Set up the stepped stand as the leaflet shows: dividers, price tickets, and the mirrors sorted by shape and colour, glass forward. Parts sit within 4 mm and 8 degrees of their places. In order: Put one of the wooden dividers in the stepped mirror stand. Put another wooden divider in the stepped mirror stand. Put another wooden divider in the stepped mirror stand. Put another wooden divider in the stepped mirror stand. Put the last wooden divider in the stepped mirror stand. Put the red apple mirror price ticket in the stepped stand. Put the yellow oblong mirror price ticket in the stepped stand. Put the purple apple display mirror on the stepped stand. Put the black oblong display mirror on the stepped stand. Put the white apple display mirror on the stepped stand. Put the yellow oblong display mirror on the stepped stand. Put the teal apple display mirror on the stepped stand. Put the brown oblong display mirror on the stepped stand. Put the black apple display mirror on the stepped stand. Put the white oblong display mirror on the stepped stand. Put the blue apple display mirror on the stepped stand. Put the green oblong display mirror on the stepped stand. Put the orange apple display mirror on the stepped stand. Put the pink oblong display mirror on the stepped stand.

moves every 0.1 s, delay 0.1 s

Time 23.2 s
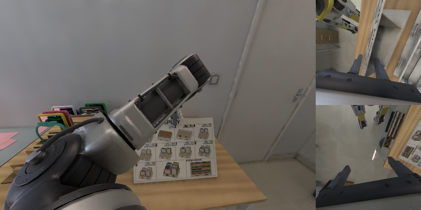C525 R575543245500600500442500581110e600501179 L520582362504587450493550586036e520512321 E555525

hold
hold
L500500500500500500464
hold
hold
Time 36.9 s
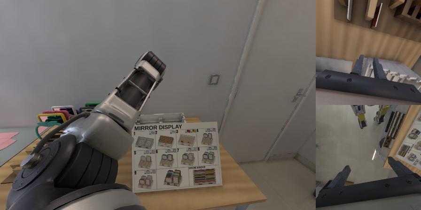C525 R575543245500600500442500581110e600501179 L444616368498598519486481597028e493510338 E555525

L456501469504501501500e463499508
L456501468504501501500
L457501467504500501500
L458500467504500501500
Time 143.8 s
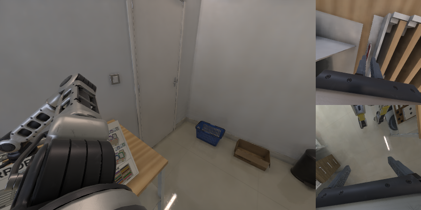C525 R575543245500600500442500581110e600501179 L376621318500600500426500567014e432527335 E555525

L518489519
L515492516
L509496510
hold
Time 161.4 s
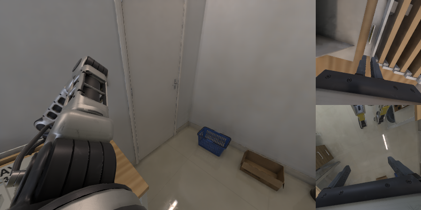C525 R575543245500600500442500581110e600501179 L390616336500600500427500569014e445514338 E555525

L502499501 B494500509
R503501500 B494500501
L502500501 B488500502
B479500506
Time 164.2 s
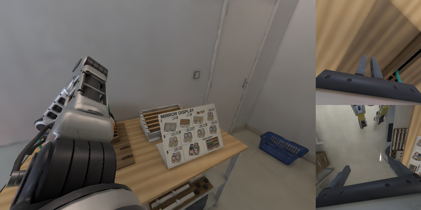C525 R575543245500600500442500581110e600501179 L390616336500600500427500569014e445514338 E555525

B478500506
B485500504
B492500502
hold
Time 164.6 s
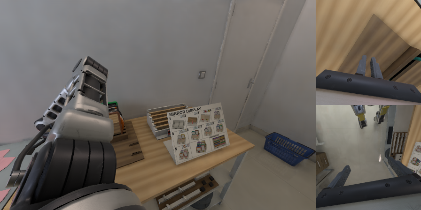C525 R575543245500600500442500581110e600501179 L390616336500600500427500569014e445514338 E555525

hold
hold
hold
L501500501
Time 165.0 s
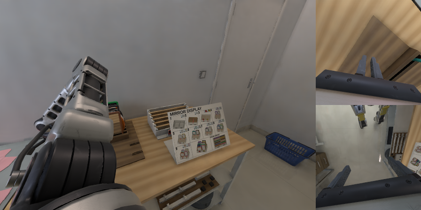C525 R575543245500600500442500581110e600501179 L390616336500600500427500569014e445514338 E555525

L506501508502503501500
L513502515504507502500
L519503523505511502500
L523504528506513503500
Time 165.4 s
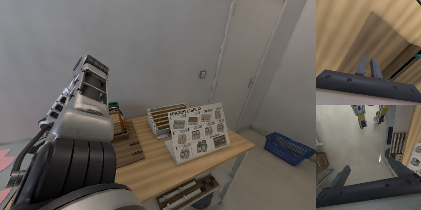C525 R575543245500600500442500581110e600501179 L393617339498600503431497572014e446512338 E555525

L525504529506515504500
L524503528506515504540
L522503527505514504540
L519503523505511504540
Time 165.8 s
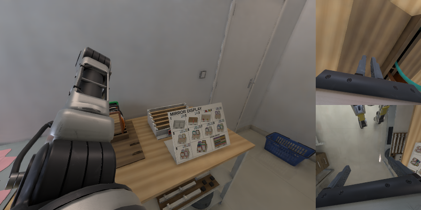C525 R575543245500600500442500581110e600501179 L403618351495599512448487584028e450507337 E555525

L515502518504508503540
L511501513503505502540
L505501507501502501515
hold
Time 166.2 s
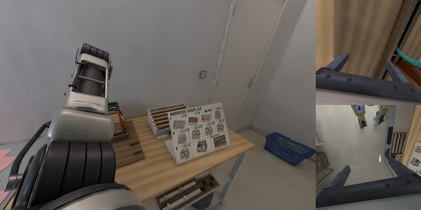C525 R575543245500600500442500581110e600501179 L409619360492598519460480589108e451505336 E555525

L500500500500500500500
hold
hold
hold
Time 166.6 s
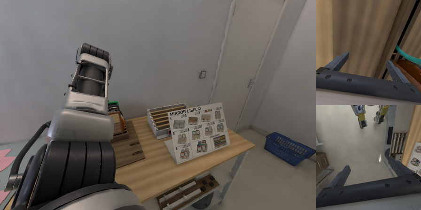C525 R575543245500600500442500581110e600501179 L410619360492598519460479589110e451505336 E555525

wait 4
L500501500
hold
hold
hold
L497505508
L493510516
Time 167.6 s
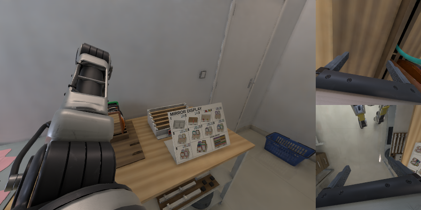C525 R575543245500600500442500581110e600501179 L410620360492598519460479589110e451505336 E555525

L490513521
L490513521
L491513518
L494514514
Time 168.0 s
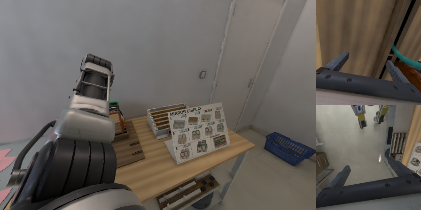C525 R575543245500600500442500581110e600501179 L406625368492598519460480590110e450513339 E555525

L496515509
L497515505
L499514503
L499513502
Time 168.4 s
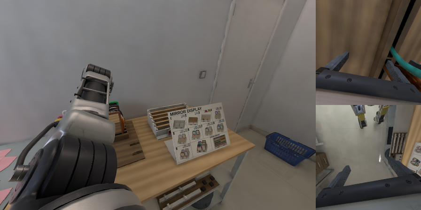C525 R575543245500600500442500581110e600501179 L404631372492598519460480589110e447520341 E555525

L500511502
hold
hold
hold
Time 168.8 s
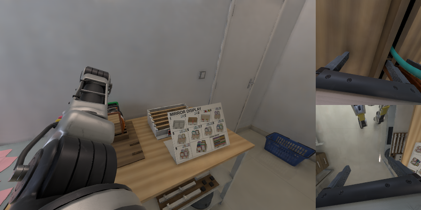C525 R575543245500600501442499581110e600502180 L403632374490597521461477589109e445521341 E555525

L502502498
L502489497
L503486497
hold
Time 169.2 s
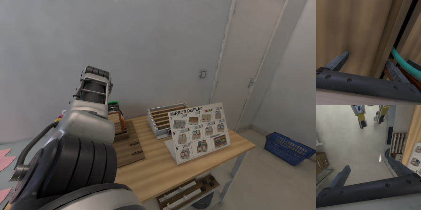C525 R575543245500600500442500581110e600501179 L404632372491598519460479589110e447520340 E555525

hold
hold
hold
hold
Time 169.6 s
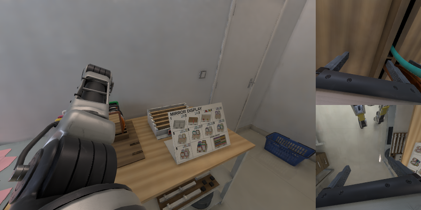C525 R575543245500600500442500581110e600501179 L405630372492598519460479589110e447519340 E555525

hold
hold
L501502501
L501503501
L500505501
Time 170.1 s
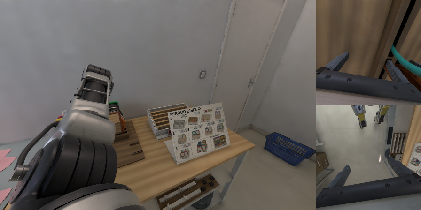C525 R575543245500600500442500581110e600501179 L405631373492598519460479589110e447519341 E555525

L500507502
L500507502
L500506502
hold
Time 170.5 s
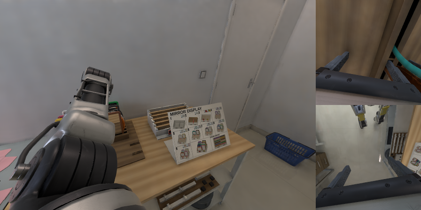C525 R575543245500600500442500581110e600501179 L405633373492598519460479589110e446521341 E555525

hold
L500500500
hold
L501500499
L503500494
L505500488
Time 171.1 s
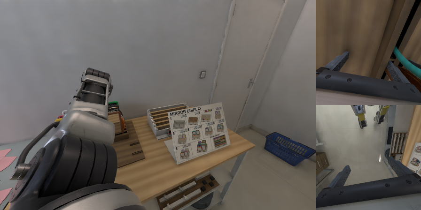C525 R575543245500600500442500581110e600501179 L405634373492598519460479589110e446522341 E555525

L507500484
L509500478
L511500474
L510500475499500499500
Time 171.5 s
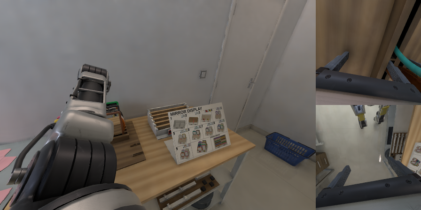C525 R575543245500600500442500581110e600501178 L407634368491598520461478589110e445519339 E555525

L509501477
L509501477
L510501476e498494497
L510501475e502495499
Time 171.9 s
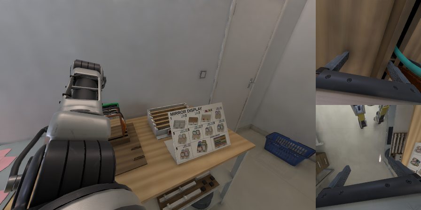C525 R575543245500600500442500581110e600501178 L410634362491597520461478589110e442515337 E555525

L509501475e505497501
L509500475e507498502
L509500475e511499504
L509501476
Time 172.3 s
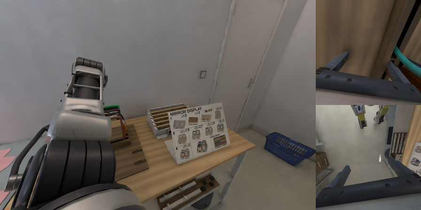C525 R575543245500600500442500581110e600501178 L413634356492598521461478589110e444514337 E555525

L508501476
L509501475
L509501474
L509501474
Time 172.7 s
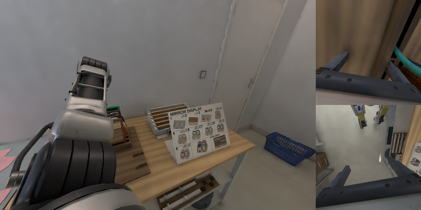C525 R575543245500600500442500581110e600501178 L415634350492597521461477589110e447513338 E555525

L509501474
L509501474
L509501475
L508501477
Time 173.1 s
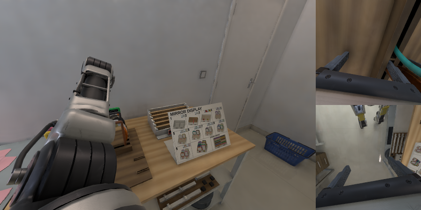C525 R575543245500600500442500581110e600501178 L418634344492597521461477589110e450514339 E555525

hold
hold
L503501489
hold
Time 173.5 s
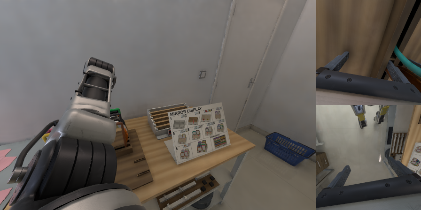C525 R575543245500600500442500581110e600501179 L419634341492597521461477589110e451514340 E555525

hold
hold
hold
hold
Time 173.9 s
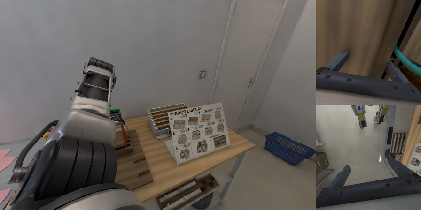C525 R575543245500600500442500581110e600501178 L419634341492597521461477589110e451514340 E555525

hold
L501501495
L500499500
L500493500
